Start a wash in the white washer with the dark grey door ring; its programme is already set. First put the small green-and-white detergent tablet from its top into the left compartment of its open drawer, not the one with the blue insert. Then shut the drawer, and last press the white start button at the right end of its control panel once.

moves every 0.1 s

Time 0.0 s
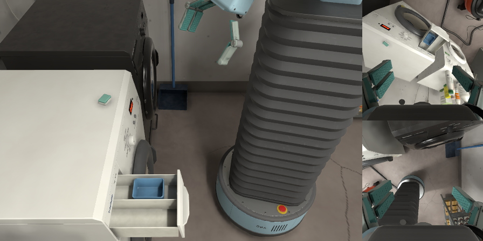C545 R491593545500600500521500598120e547555533 L516579386459590485554511416120e573520345

L500500500500500500460
L497501503504497501460
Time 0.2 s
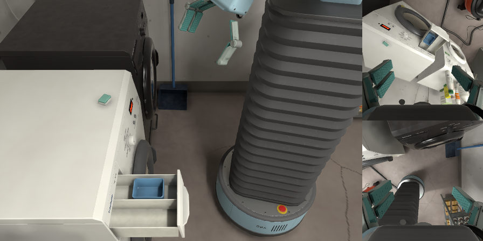C545 R491593545500600500521500598120e547555533 L516579386459590486554511417114e573520345

L491504506510494502460
L483507510517489503460e498531495
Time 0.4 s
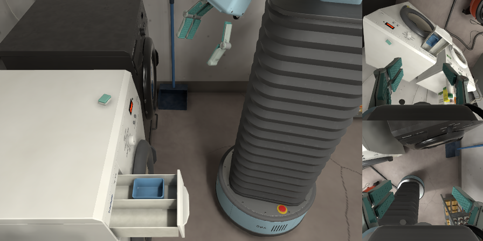C545 R491593545500600500521500598120e547555533 L513580388458590491558520421077e573525344

L476509513522485504470e497537497
L472510516525481505500e493561501
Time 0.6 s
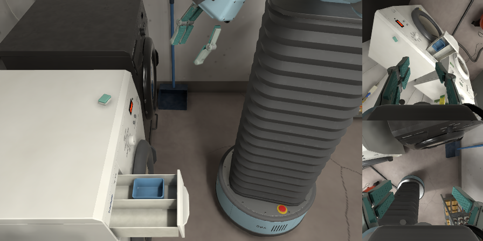C545 R491593545500600500521500598120e547555533 L508582390456590502566534433058e572532344

L471511519526480505500e491570508
L470512520526480503500
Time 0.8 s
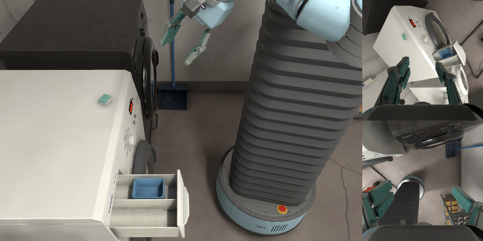C545 R491593544500600500521500598120e547555533 L502585394453587512574547451058e570547345

L469511519525480502500
L468510520525479502500
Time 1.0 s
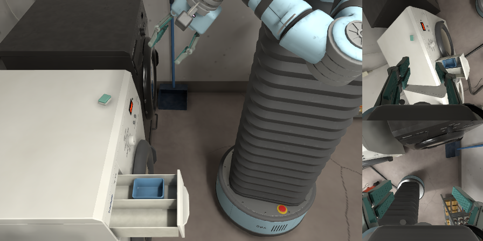C545 R491593545500600500521500598120e547555533 L495587398450584520579554471058e568559349

L467511521525477501500
L467511521525477500500
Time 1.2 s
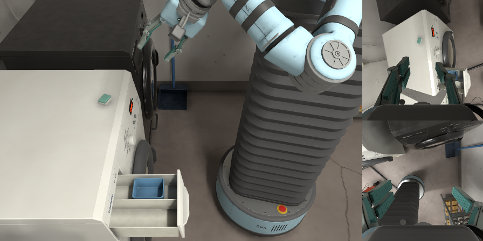C545 R491593545500600500521500598120e547555533 L488589402446580527582557494058e565569355

L467511521525478500500
L465511521525477499500
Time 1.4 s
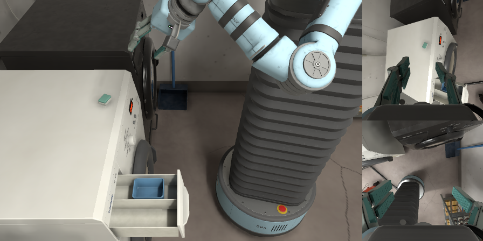C545 R491593545500600500521500598120e547555533 L481592406442575532581555518058e562576362

L466511521524477498500
L465511521523476497500
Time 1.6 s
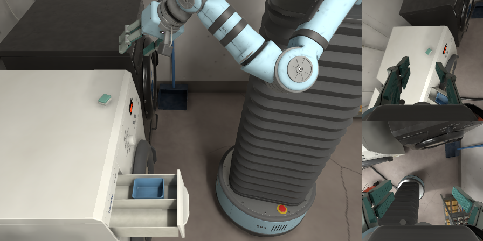C545 R491593545500600500521500598120e547555533 L474594410439571535578548539058e559582370

L464511522523475497500
L464511522523476496500
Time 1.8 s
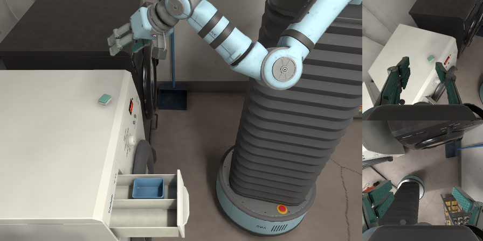C545 R491593545500600500521500598120e547555533 L466597415435567536571538559058e555587378

L465511522523476496500
L465511521522476496500
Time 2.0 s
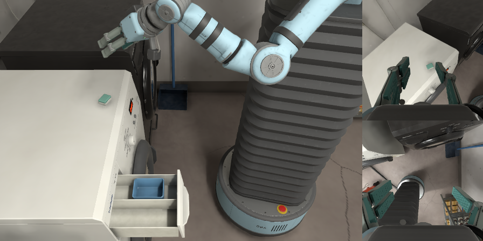C545 R491593545500600500521500598120e547555533 L459599420431563535561524575058e552589387

L465511521522476496500
L470509518519479497500
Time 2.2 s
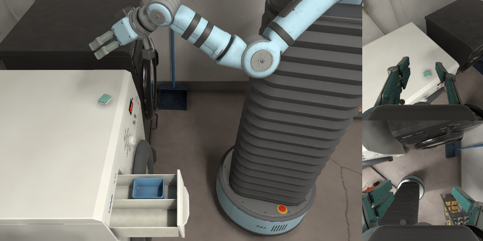C545 R491593545500600500521500598120e547555533 L451602424428560534549509587058e549590395

L478507513514484498500
L488504507508490499500
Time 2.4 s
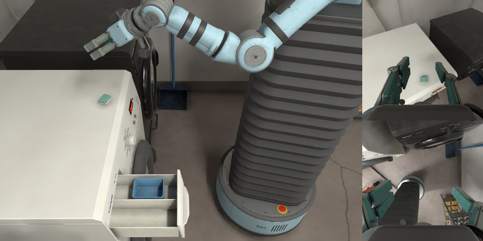C545 R491593545500600500521500598120e547555533 L447603426426559532540501591058e546590400

L495501502
hold
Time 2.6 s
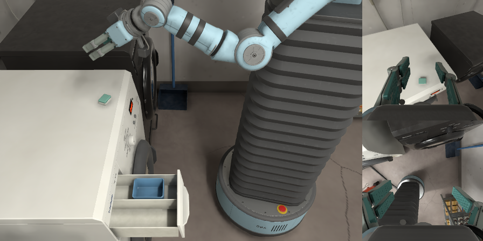C545 R491593545500600500521500598120e547555533 L447603427425559531538500592058e546590401

hold
hold
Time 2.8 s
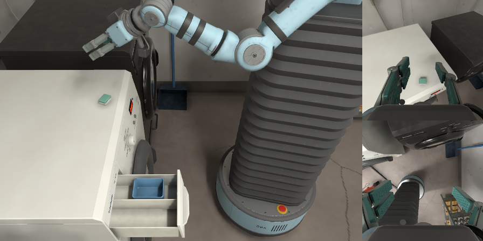C545 R491593545500600500521500598120e547555533 L447603426425558531538500592058e546590401

hold
L500501500
R500503500e500504500 L501504500e500504501
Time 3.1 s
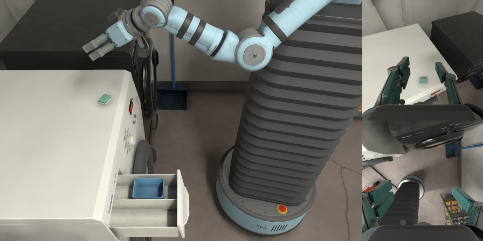C545 R491593545500600500521500598120e547555533 L447603426425558531538500592058e546590401

R501509500e500510500 L501509500e500510501
R501516500e500517500 L500515500e499517501
